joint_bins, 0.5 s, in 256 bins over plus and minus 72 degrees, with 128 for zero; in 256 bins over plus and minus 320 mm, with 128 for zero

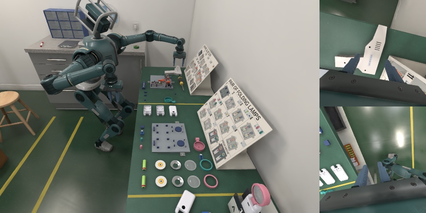R joints 122 90 -104 119 -81 105 109, 330 -409 120, 0 1 -100, -98 -19 -1, 29. L joints 101 37 -107 52 103 -87 -61, 601 352 65, 0 0 -100, 96 26 0, 71. Torso joints 264. Base. Camera 761 -1130 695, -17 78 -61, 97 24 4

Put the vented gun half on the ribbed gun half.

128 128 128 128 128 128 128 67 119 129 129 129 125 136 129 164 128 128 128 128
